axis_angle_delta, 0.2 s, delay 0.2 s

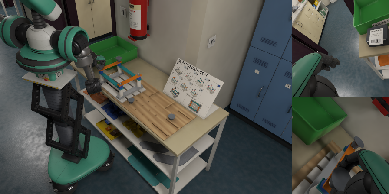R 402 -102 175, 8 -5 -100, 95 -30 9, 28, tips 15 24 124, 24 69 125, 7 65 125, -10 43 56, -22 42 51. L 329 378 331, 0 0 -100, -100 -1 0, 96, tips 15 12 123, 21 -106 124, 4 -106 125, -13 -107 122, -28 -104 102. Base. Camera -978 -984 1220, 72 26 -65, 35 -94 2

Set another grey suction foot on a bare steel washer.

right position: -0.1 0.1 -0.1; gripper: 3.4; thumb: 0.0 -0.4 0.0; index: 0.0 0.3 0.0; middle: 0.0 0.3 0.0; ring: 0.0 0.0 0.0; little: 0.0 0.0 0.0
left position: 0.0 0.0 0.0
